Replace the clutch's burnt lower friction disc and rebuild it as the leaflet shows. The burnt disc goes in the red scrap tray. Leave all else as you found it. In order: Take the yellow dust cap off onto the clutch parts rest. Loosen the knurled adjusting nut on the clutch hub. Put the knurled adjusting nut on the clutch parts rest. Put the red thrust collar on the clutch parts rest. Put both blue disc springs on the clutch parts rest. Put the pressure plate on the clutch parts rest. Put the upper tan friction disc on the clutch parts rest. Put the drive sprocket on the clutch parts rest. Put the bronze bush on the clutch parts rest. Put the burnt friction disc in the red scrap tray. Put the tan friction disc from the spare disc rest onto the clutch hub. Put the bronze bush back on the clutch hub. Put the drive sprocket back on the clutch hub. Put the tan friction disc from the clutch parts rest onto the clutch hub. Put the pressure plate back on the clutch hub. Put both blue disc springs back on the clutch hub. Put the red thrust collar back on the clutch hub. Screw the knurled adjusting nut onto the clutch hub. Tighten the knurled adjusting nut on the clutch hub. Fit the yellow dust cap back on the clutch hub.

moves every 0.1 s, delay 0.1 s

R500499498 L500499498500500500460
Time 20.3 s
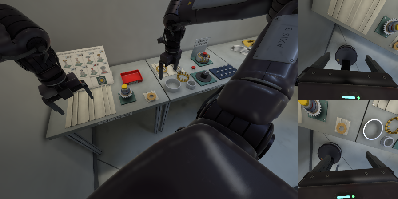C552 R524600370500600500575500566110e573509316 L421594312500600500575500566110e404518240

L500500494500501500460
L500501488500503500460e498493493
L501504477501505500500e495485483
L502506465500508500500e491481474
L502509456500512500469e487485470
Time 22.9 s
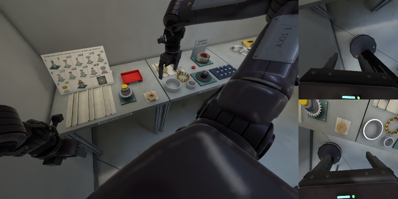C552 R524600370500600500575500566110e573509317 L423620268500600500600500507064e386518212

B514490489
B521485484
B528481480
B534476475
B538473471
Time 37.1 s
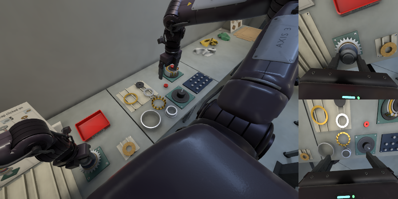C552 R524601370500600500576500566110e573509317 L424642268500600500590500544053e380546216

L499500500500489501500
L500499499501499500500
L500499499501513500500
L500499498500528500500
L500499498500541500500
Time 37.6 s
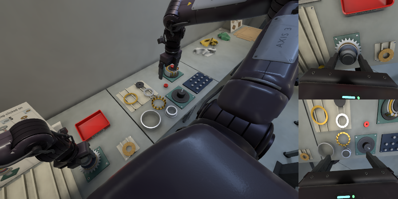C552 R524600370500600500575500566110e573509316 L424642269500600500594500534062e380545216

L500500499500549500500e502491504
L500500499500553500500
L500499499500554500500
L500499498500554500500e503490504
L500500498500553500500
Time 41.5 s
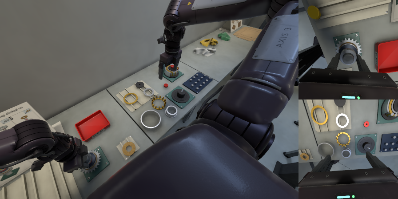C552 R524600370500600500575500566110e573509316 L424642269500600500439500579051e384532221

L500500499501442500500
L500500499501442500500e497511497
L500500499501443500500
L500500499500443500500
L500500499500442500500
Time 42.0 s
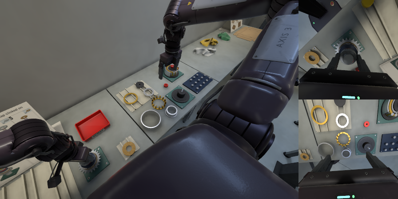C552 R524600370500600500575500566110e573509316 L423641269500600500402500481051e381539218

L500500499500442500500e497509497
L500500499500442500500
L500500499500442500500
L501500499500442500500e499508500
L501500499500442500500
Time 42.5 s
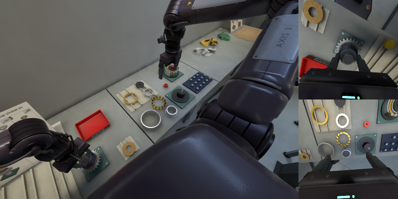C552 R524600370500600500575500566110e573509317 L423642269500600500485500401051e380544216

L501500499500442500500e501502502
L501500499500443500500e501498502
L501500499500442500500
L501500499500442500500e501498503
L500500499500442500500
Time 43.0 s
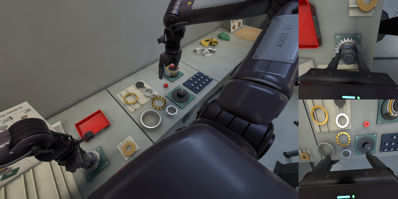C552 R524600370500600500575500566110e573508317 L423641269500600500575500434051e380544216

L500500499500442500500e499504499
L500500499501442500500
L500500499501445500511
L500500499500459500500e499505499
L500500499500476500500
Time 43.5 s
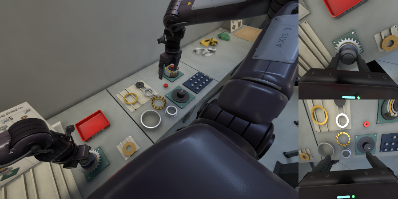C552 R524600370500600500575500566110e573509316 L424641269500600500593500538051e380547215

L500500499500489500500
L500500499501499500500
L500500499501513500500
L500499498500527500500
L500499498500540500500
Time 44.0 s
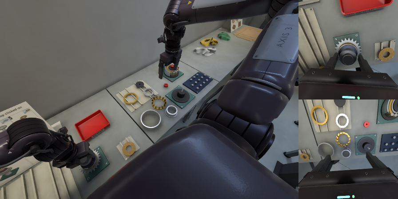C552 R524600370500600500575500566110e573508316 L424641269500600500594500534062e380547215

L500500499500550500500e502490505
L500500499500553500500
L500499499500553500500
L500499498500554500500e503491505
L500499498501554500500
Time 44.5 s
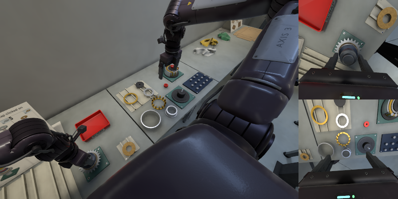C552 R524600370500600500576500566110e573509316 L424641269500600500582500442062e381542217

L500500498501553500500
L500500498500553500500e504490506
L500499499500554500500
L500499499500554500500
L500499499500554500500e503490504
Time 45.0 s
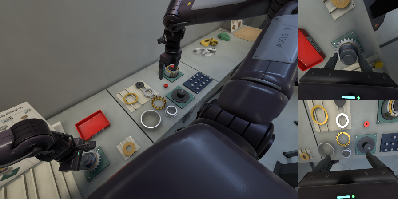C552 R524600370500600500575500566110e573509316 L424641269500600500492500400062e382537218

L500500498501554500500
L500499498501553500500e505489505
L500499498500553500500
L500499499500554500500
L500500499500554500500e506488506
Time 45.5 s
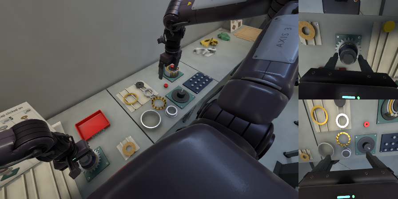C552 R524600370500600500575500566110e573509316 L424641269500600500410500456062e384531221

L500500499500553500500
L500499499500554500500
L499499498500554500500e501497501
L500499498501553500500
L500500498500553499500e502497502
